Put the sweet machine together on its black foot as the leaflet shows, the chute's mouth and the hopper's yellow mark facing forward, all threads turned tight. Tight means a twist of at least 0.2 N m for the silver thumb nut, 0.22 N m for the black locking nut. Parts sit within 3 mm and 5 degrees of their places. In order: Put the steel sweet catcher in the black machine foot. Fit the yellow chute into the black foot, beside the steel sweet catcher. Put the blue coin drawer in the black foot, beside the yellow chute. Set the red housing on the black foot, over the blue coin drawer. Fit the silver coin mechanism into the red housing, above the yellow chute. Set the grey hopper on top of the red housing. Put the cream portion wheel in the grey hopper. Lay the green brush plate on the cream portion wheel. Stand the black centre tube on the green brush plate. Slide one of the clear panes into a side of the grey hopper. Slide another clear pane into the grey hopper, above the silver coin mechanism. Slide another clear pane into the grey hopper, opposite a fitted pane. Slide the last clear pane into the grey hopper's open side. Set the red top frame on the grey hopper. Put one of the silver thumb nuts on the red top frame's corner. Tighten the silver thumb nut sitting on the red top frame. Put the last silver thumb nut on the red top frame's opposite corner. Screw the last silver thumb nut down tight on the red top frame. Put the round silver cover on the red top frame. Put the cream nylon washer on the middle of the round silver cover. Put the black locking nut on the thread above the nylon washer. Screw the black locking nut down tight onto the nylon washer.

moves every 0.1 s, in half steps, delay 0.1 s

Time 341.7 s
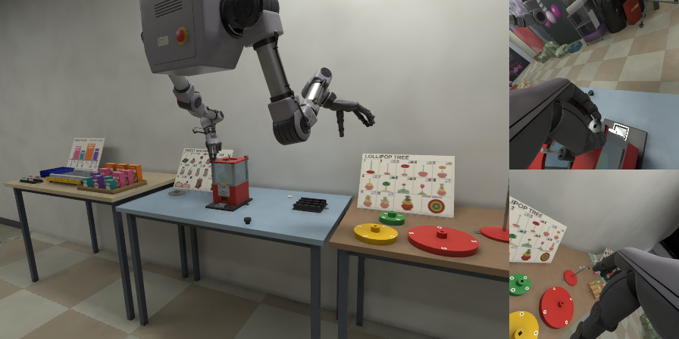C511 R597523546534592481594470518096t515488623i526605624m505606625r484606622l460602603e528516478 L437564659499600500446500584020t515471624i522436625m505436625r488457556l472460550e418491607

L500500500502388500500t500506501i501494500m500494500r500501502l500501502
L500500498500384498500i501493500m500495500r500501505l501502505
L502500500503386496500i500495500r500503506l501503506
L502500500503386496500t500501500i500499500r500502506l500502505
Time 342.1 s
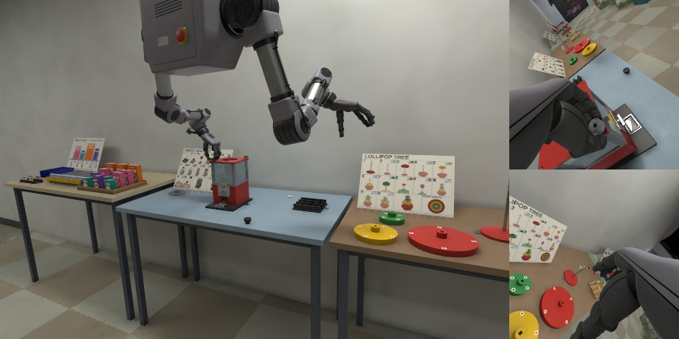C511 R596523546533592481594470518096t515488623i526605624m505606625r484606622l460602603e528516478 L437564659497600499402497517031t515477625i523429625m505430625r488459560l473462555e392501592

L502500500503386496500r500501505l500500504
L502500500504384497500l500500503
L502500500504384499500r500500502
L502500500504384499500r500500501
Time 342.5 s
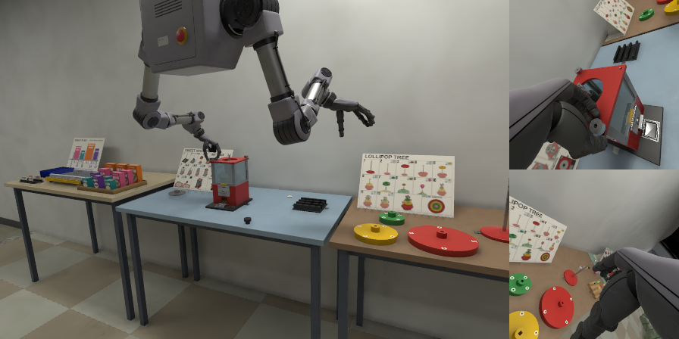C511 R596523546533592481594470518096t515488623i526605624m505606625r484606622l460602603e528516479 L438565659499600498422498438031t515476624i523430625m505430625r489460565l473463559e383507574

L502498502504386501500
L502500502504382501500
L501500504504382503500
L500500502504384503500
